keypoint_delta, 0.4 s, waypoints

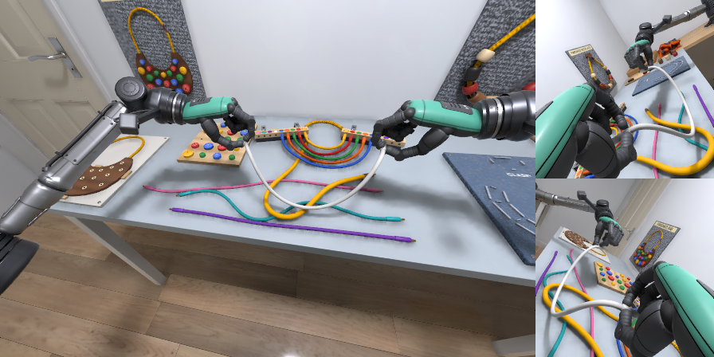R 202 229 305, -54 82 18, -73 -56 39, 0, tips 17 38 105, 19 56 108, 6 45 63, -10 43 56, -22 41 51. L -56 230 352, 57 82 -6, -82 57 -9, 0, tips 18 -36 109, 19 -55 108, 7 -45 63, -10 -43 56, -22 -42 51. Base. Head 10 27. Camera 380, -4 69 72, 100 5 0

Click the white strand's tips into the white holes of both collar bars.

R500500500t505523484i505477483m500499501r500500500l500500500 L500500500t503472477i505523482m500500500r500501500l500500500 B561471500 E500500
